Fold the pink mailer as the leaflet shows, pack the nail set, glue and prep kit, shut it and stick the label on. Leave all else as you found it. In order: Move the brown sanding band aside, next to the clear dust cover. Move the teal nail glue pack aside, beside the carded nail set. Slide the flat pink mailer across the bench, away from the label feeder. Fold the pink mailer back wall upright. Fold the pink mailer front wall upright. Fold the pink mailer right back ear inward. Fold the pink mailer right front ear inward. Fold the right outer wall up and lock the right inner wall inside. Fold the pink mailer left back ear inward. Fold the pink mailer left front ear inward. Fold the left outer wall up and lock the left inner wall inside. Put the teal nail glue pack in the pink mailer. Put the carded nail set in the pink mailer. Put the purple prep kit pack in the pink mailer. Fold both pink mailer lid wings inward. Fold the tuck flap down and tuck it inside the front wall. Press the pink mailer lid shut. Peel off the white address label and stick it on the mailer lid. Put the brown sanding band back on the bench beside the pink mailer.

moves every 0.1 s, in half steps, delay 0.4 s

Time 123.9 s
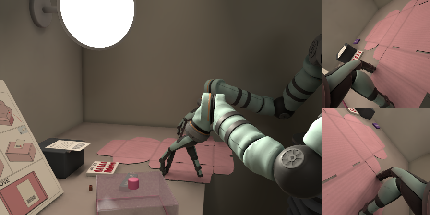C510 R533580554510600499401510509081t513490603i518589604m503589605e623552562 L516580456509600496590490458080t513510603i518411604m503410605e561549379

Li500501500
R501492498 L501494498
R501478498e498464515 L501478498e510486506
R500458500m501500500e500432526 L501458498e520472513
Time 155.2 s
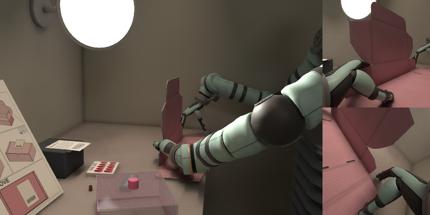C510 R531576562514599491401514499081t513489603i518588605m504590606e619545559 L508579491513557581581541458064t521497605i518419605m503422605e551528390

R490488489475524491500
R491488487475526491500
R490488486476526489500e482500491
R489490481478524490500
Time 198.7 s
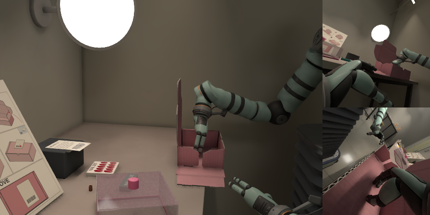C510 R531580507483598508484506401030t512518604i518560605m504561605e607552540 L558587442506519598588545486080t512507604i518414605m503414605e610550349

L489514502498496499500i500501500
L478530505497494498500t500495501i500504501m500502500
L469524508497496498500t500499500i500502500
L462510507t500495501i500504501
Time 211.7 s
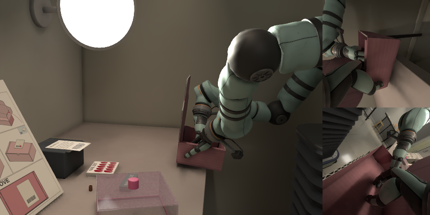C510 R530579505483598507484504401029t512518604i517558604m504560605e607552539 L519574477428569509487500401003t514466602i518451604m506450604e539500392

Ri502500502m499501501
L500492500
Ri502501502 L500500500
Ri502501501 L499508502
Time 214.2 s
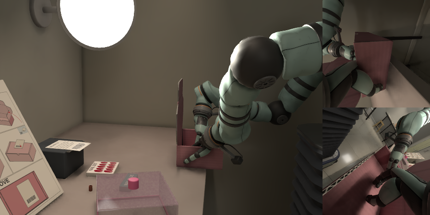C510 R531580506483598508484505401030t512518604i517560605m504561606e607553539 L520579478431572510488502401006t510470603i517452604m503451605e540503392

R505424522 L496504500498502511500t504484495i500508497m501505498
R504398519i500499500e474464545 L496498502t504484494i499509497
R506402516500502500500t500497500i499501499m500502499e477462540 L496492502t503484494m500506498
R513436509491510504500t500493500i499506499m500507499e504486524 L488492504499504509500
R523474501480518506500m500506500e535516501 L478494505500508507500i500510496
R527494498477522507500e551532487 L473496504501510503500t502490496i500506497m500504498
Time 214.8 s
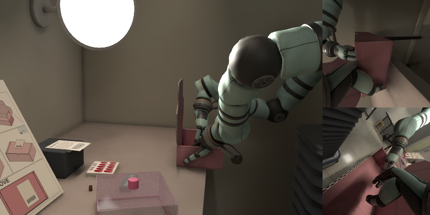C510 R531570509483598509484507401031t512518604i519562606m504561606e604548546 L519579478430571509487501401004t511469604i518452604m504452605e539502393

R525498497476522508500i500501500 L468498506501512503500i500506498
R524498496476522508500 L461500509501514503500m501504498
R525498495477522507500 L459498509500516500500
R525498497479522508500 L456498510500516500500
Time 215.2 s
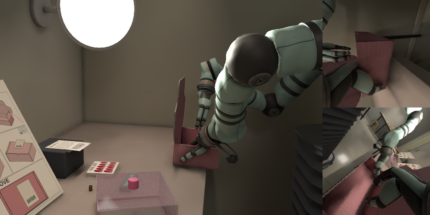C510 R534559510481598501475496403042t512512604i518567605m504567605e610550548 L516578479429569512483500401004t511469604i517452605m503452605e539501393

R525498497477522509500 L456498510501516503500
R527498496476522508500e555528452 L457498511502516501500
R525498495477522507500e553524446 L457498511502516501500
R524498496477522507500e554518449 L455498511501516503500
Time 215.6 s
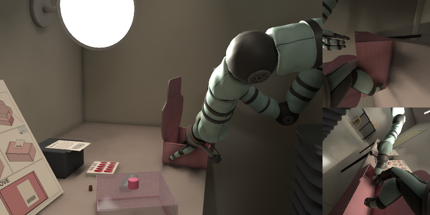C510 R540559509474596488459477412043t512511604i518567605m504567605e623556543 L507578482430569520472500404005t511470603i518452605m504452605e539501394

R525498497479522508500e558512461 L457498511501516503500
R525500497479522508500e562508470 L462498511500516500500t502487496i500507497m500505498
R525500495476522508500e562502473 L465498511500514500500t502488496m500504498
R525498495476522508500e562498473 L470498509502512501500t501489497i500506498
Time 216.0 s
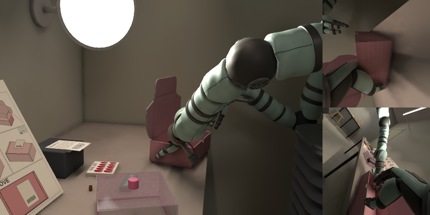C510 R545558508465590476447459426043t512511604i518567605m504567605e636561532 L496578485433569529460500408005t511470603i518452605m504452605e540506397

R524498496479520508500e558496473 L479498508502508501500
R515498498488512504500e534498484 L489498502
R507498497496504502500e510500495
L501498498
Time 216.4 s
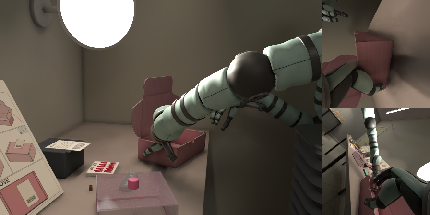C510 R550558508454583467438444445043t512511604i518567605m504567605e650562525 L488578488438569536450500414005t512470604i518452604m504452605e543511404

hold
Lt501492497i499505498m500503499
L500496500501502503500t500497499i500502499m500501499
Lt500501500i500499500m500499500
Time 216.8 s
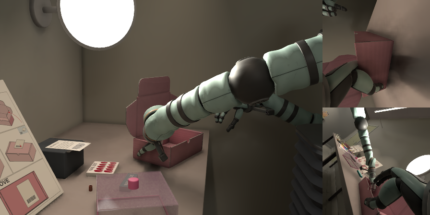C510 R552558507449579465436438454043t512511604i518567605m504567605e655562523 L485578489438569538448500415005t512470604i518452605m504452605e543512407

L500496500502502501500t500501500
L500496500t500502500i500498500m500498500
L500498500502502501500t500502500i500497500m500497500
L504490498500502500500
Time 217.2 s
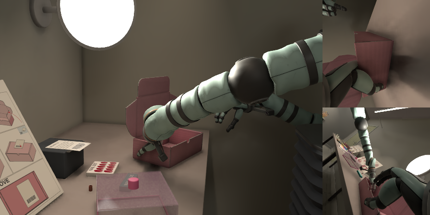C510 R552558507449579465436438454043t512511604i518567605m504567605e655562523 L485578489438569538447500415006t511470604i518452605m504451605e543512407

L521458485495502492500t500507500i500492500m500492500
L540428471491500485500t501503500i500497500m500497500
L549424457489498481500t501507500i499493500m500493500
L551436447490494479500t501511500i499489500m500490500
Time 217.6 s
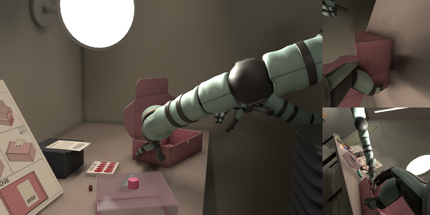C510 R552558507449579465436438454043t512511604i518567605m504567605e655562523 L485578489439568540446500416010t512472604i518450605m504449605e544513408

L550454432493486477500t500516500i500484500m500485500
L549472420496480476500t500518500i500483500m500483500
L547482411496478476500t500519500i500482500m500482500
L546486409496476476500t500518499i500483499m500482500
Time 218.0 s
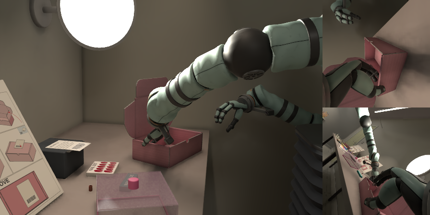C510 R552558507449579465436438454043t512511604i518567605m504567605e655562523 L493564482446577534447500415024t512479604i518442605m504442605e537491394

L548488410496476476500t500514499i500488499m500487500
L548488410496478476500
L548488407497476479500
L548490407497476479500
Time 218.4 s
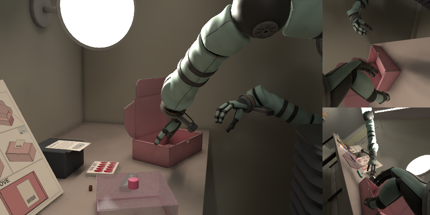C510 R552558507449579465436438454043t512511604i518567605m504567605e655562523 L502560466454585525459505409061t512497605i518423605m504424605e539480382

L546490409496476476500
L546490409496476476500
L546490409496476476500
L548490410496476476500
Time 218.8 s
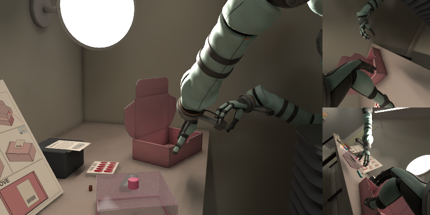C510 R552558507449579465436438454043t512511604i518567605m504567605e655562523 L513558446465592516478508403080t512511603i518411604m504411605e544470367

L548488410495476478500
L546488409495476478500
L546490409498476477500e564484448
L543492414497478479500e575500439
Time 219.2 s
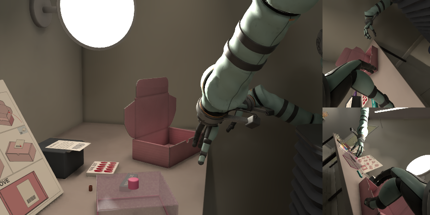C510 R552558507449579465436438454043t512511604i518567605m504567605e655562523 L524556423481598508500508400080t512511603i518411604m504411605e557461350

L527494446497486486500e548506462
L510498480e515502488
Le500498500
hold
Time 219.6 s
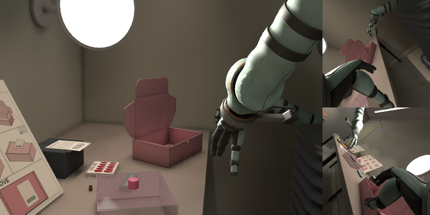C510 R552558507449579465436438454043t512511604i518567605m504567605e655562523 L535554403496600504519505402080t512511603i518411604m504411605e572458338

hold
hold
hold
L504496500
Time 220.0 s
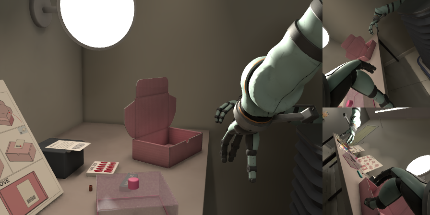C510 R552558507449579465436438454043t512511604i518567605m504567605e655562523 L537554398500600503523503403080t512511603i518411604m504411605e574458336

L505494503
L505494503
hold
hold
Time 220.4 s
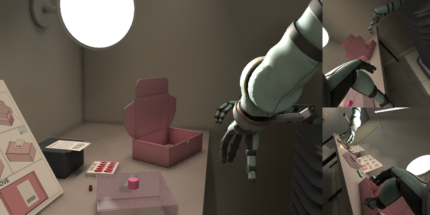C510 R552558507449579465436438454043t512511604i518567605m504567605e655562523 L537554398500600503523503403080t512511603i518411604m504411605e574458336

hold
Lt500501500i500498499m500499500
Lt501507497i500491495m500494497
Lt500514493i500484491m500487493
Lt499517489i500482488m500483489
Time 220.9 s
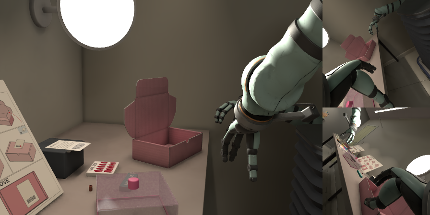C510 R552558507449579465436438454043t512511604i518567605m504567605e655562523 L538553398500600503523503403080t512511603i518411604m504411605e574458336

Lt500514489i500487490m500487491
Lt500508492m500490492
Li500497497m500495495
hold
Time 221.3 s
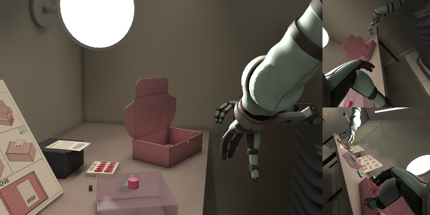C510 R552558507449579465436438454043t512511604i518567605m504567605e655562523 L538553398500600503523503403080t512523597i518397596m503399599e574458336

hold
B501501496
B503502488
B506503477
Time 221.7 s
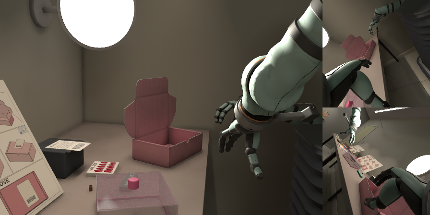C510 R552558507449579465436438454043t512511604i518567605m504567605e655562523 L538553398500600503523503403080t512531589i518390590m503390591e574458336

B508504465
R499498502 B511506455
B513507447
B515508439
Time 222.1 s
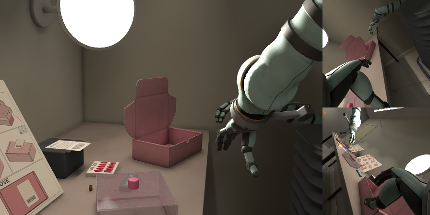C510 R553558509448579466435438456043t512511604i518567605m504567605e655562523 L536553400500600503520503402080t512531589i518390590m503389591e572458337

B516509433
B517510428
B518509425
B519509424
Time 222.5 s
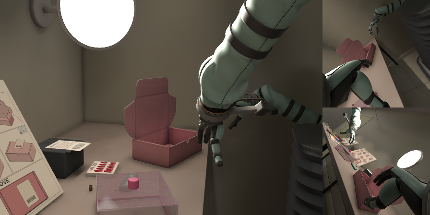C510 R556558519444579474429438466043t512511604i518567605m504567605e660562518 L524553415500600503506503400080t512531589i518390590m503389591e552458346

B519510425
B518510427
B516509431
B515508437
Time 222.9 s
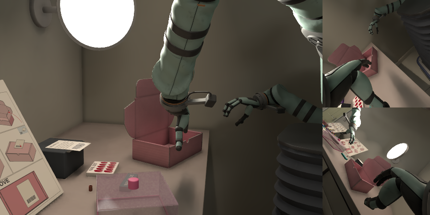C510 R567558536439579489423438485043t512511604i518567605m504567605e667562508 L509553443501600503480503402080t512531589i518390590m503389591e516458371

B514507444
B511506453
B509505462
B507504472
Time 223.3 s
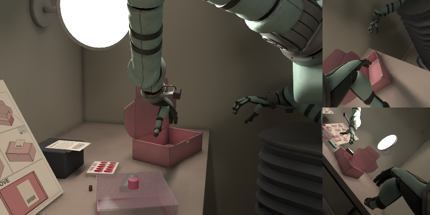C510 R579558547438579503421438502043t512511604i518567605m504567605e670562498 L502554469502600503460503409080t512531589i518390590m503389591e493458397

B504502483
hold
hold
hold
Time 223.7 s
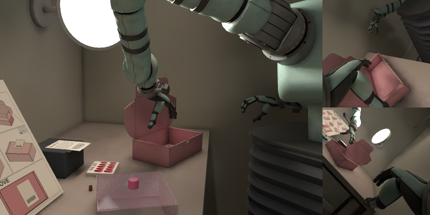C510 R586558552439579510422438511043t512511604i518567605m504567605e671562493 L500553483502600502449503414080t512531589i518390590m503389591e485458412

hold
hold
hold
hold
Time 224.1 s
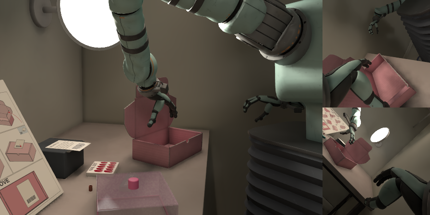C510 R588558553439579511422438512043t512511604i518567605m504567605e672562492 L501553486502600503448503415080t512531589i518390590m503389591e483458416

Le500510493
hold
Re500512507 Le501512487
hold
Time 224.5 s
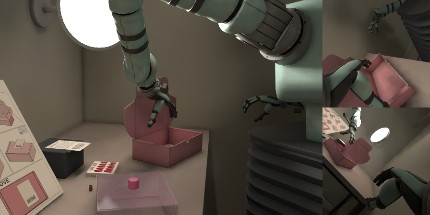C510 R587558553439579511422438513043t512511604i518567605m504567605e672562492 L500553486502600502448503415080t512531589i518390590m503389591e483458416

Re500512507 Le502512489
hold
hold
hold
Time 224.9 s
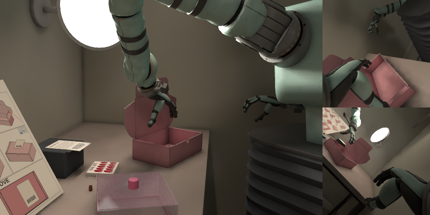C510 R587558553439579511422438513043t512511604i518567605m504567605e672564493 L501554485502600502448503415080t512531589i518390590m503389591e483460413

hold
L488500466500490500500t500499502i500503502m500502502e511524445
L475504432500480500500t500493506i500508506m500507506e528546392
L469504419500476500500t500489509i500512509m500512509
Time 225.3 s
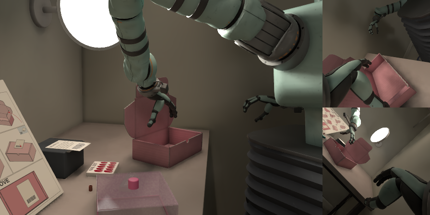C510 R587558553439579511422438512043t512511604i518567605m504567605e672564493 L501553486502600502448503415080t512531589i518390590m503389591e483461412

L469504419500476500500t500490508i500512509m500512509e553536399
L471504420499476502500t500493505i500505504m500505504e554520418
L470506421497476501500t500496502i500505503m500505503e553504436
L471508427497478501500m500501500e547496452
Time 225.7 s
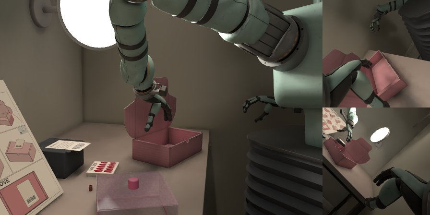C510 R587558553439579511422438512043t512511604i518567605m504567605e672565494 L496554474502600503459504409080t512525594i518397595m503396596e489469393

L470512431499480502500t500502498i500506503m500504502e539492465
L470526443500486500500t500504497i500501500m500501501e518494487
L473542457t500498501m500501501e492498509
L474550467t500494503i500503501m500501500e478504519
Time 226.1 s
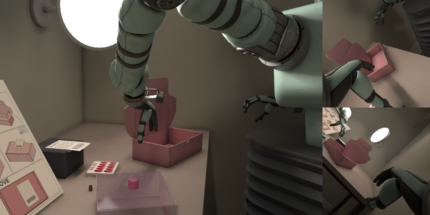C510 R587558553439579511422438512043t512511604i518567605m504567605e672565494 L488556456501600503476503403080t512518600i518405601m503403601e501471378

L475548472499500502500t501488505i499508503m500504501e473506523
L485530483t500501499i500498499m500500499e480504516
Lt500501499i500498499m500500501
Lt500504499i500495498m500498500
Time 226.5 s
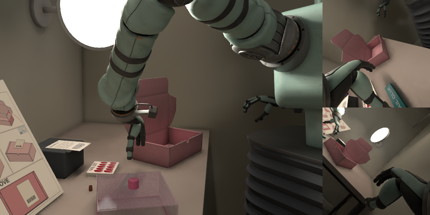C510 R587558553439579511422438512043t512511604i518567605m504567605e672565494 L482565446501600503482503402080t512517600i518407602m504405602e501471378

Lm500499500
hold
hold
L502498501i500499500
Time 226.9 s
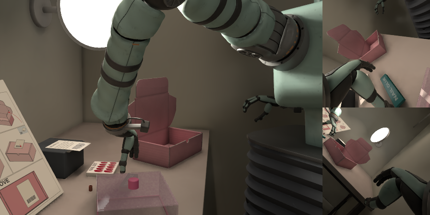C510 R587558553439579511422438512043t512511604i518567605m504567605e672565493 L480569444501600503482503402080t513515600i518407602m504405603e499472380

L503498502
hold
hold
hold
L503518502500498500500t500501499i500499499m500499499
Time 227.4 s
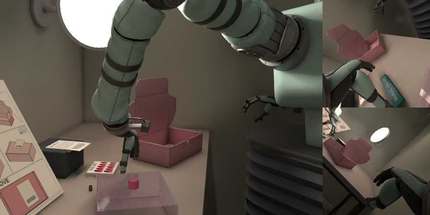C510 R587558553439579511422438512043t512511604i518567605m504567605e672565493 L480570444501600503482503402080t513516600i518405601m504405602e498472380

L502538504500496500500
L499540502
L500536500
L503528499
L503522499
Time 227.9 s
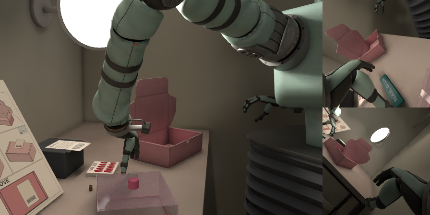C510 R587558553439579511422438512043t512511604i518567605m504567605e672565493 L480573445501600503483503402080t513517600i518405601m504404602e494471386

L503510499
L503500499
hold
Lt500498502i500503502m500502502
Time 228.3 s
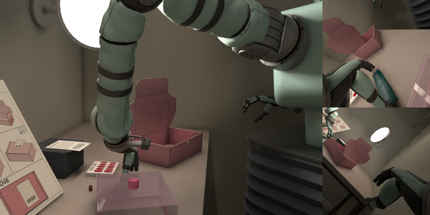C510 R587558553439579511422438513043t512511604i518567605m504567605e672565494 L480581445501600502483503401080t513517600i518404600m504404601e488472393

Lt500496503i500505503m500504503
Li500505503m500505503
Lt500492503i500506503m500506502
L503496499t500492503i500506502m500506501
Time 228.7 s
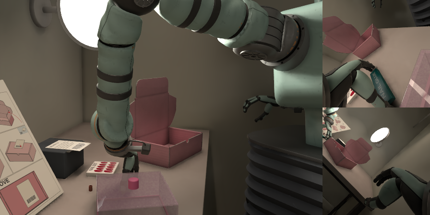C510 R587558553439579511422438512043t512511604i518567605m504567605e672565493 L480582444501600503484503401080t513517600i518404601m504404602e487473395

Li500505502m500506501
L502496501500498500500t500499501i500499500
Lm500504500
Lm500506500
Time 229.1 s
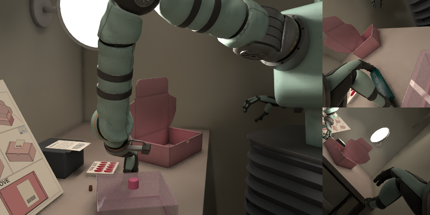C510 R587558553439579511422438512043t512511604i518567605m504567605e672565493 L480582445500600503484503401080t513512603i518411604m504409605e487472395

Lm500506501
Lm500502501
Lt500493502i500503501m500502501
Lt500488503i500506502m500504500
Lt500485503i500508502m500506500
